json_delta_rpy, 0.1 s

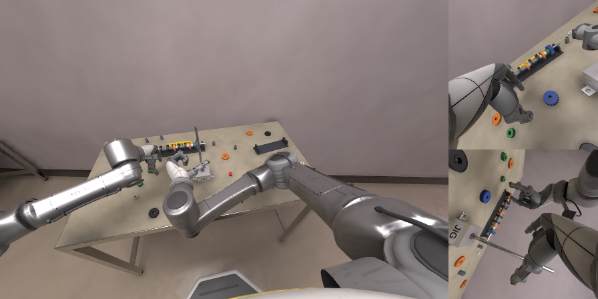R 542 32 951, 78 -57 -26, 59 81 2, 73, tips 9 -10 133, 16 112 134, 7 47 80, -11 43 71. L 618 189 850, 0 -8 -100, -100 7 0, 36, tips 13 -15 134, 16 -87 136, 7 -47 81, -11 -44 71. Base. Camera 135 -13 1404, 68 -13 -72, -19 -98 0

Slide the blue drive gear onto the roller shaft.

{"right": {"position": {"x": 2.5, "y": -1.3, "z": 10.9}, "rotation": {"roll": 1.0, "pitch": 0.4, "yaw": -0.5}, "grip": 0.68, "thumb": {"thumb_x": 1.4, "thumb_y": 5.2, "thumb_z": 1.1}, "index": {"index_x": -0.1, "index_y": -1.0, "index_z": -0.2}}}
